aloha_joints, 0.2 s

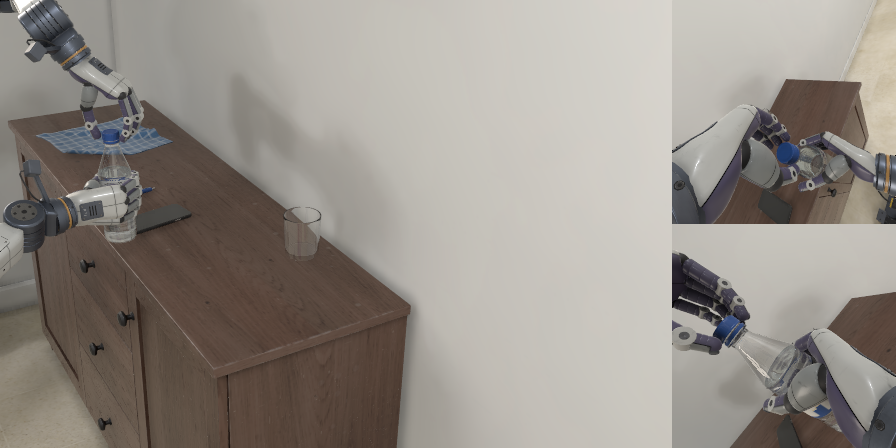R joints -15 13 -34 121 110 27 -22, 465 -30 215, 68 74 2, 73 -68 4, 38, tips 15 6 126, 21 62 124, 4 55 126, -13 59 122, -28 71 110. L joints 97 24 -90 121 -117 72 -114, 440 -51 315, 0 0 -100, -80 61 0, 36, tips 15 -21 124, 21 -71 125, 4 -72 125, -12 -72 122, -28 -75 109. Torso joints 776. Camera -20 -1519 882, 49 75 -44, 85 -53 3
[1.685, 0.417, -1.571, 2.116, -2.038, 1.254, -1.994, 0.37, 0.015, -0.021, 0.124, 0.021, -0.071, 0.125, 0.004, -0.072, 0.125, -0.012, -0.072, 0.122, -0.028, -0.075, 0.109, -0.260, 0.226, -0.591, 2.110, 1.914, 0.477, -0.376, 0.39, 0.015, 0.006, 0.126, 0.021, 0.062, 0.124, 0.004, 0.055, 0.126, -0.013, 0.059, 0.122, -0.028, 0.071, 0.110, 0.776]

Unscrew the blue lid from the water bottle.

[1.685, 0.416, -1.571, 2.116, -2.039, 1.255, -1.993, 0.34, 0.015, -0.020, 0.124, 0.021, -0.067, 0.125, 0.004, -0.068, 0.125, -0.012, -0.068, 0.122, -0.028, -0.071, 0.109, -0.261, 0.229, -0.593, 2.114, 1.919, 0.481, -0.386, 0.23, 0.014, 0.028, 0.126, 0.021, 0.052, 0.121, 0.004, 0.048, 0.123, -0.012, 0.054, 0.121, -0.027, 0.069, 0.109, 0.776]
